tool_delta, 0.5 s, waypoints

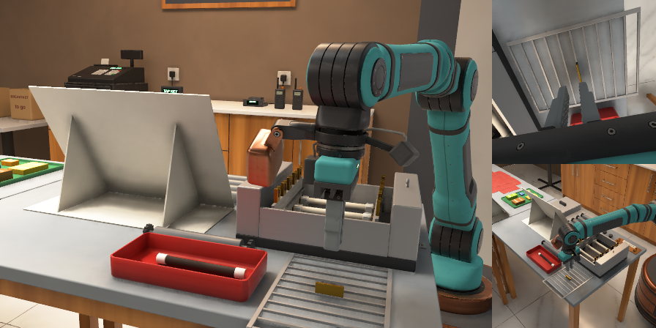R 129 230 586, 0 100 1, -33 1 -94, 17. Camera 296, 1 21 98, 100 -3 0

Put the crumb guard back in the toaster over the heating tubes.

R501510572499500499500
